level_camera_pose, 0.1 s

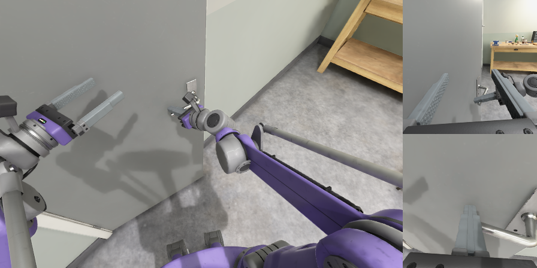R -108 526 448, -67 43 61, 67 0 74, 0. L -218 298 310, 51 7 86, 86 -5 -51, 80. Camera 1550, 0 84 54, 100 0 0
R473631362433543561567500574000 L446575328551507586586495449080

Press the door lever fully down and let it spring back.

R473627364433542561567500574000
